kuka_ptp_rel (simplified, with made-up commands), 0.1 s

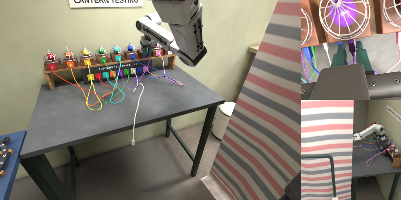R joints 60 47 -72 95 39 -85 21, 917 -189 979, 38 1 -92, 0 -100 0, 22. Torso joints 553. Base. Camera -33 187 1309, 76 -33 -56, -39 -92 1

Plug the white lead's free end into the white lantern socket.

PTP_REL {A1 2.29, A2 -0.23, A3 -1.13, A4 3.83, A5 1.05, A6 -1.68, A7 -0.85}
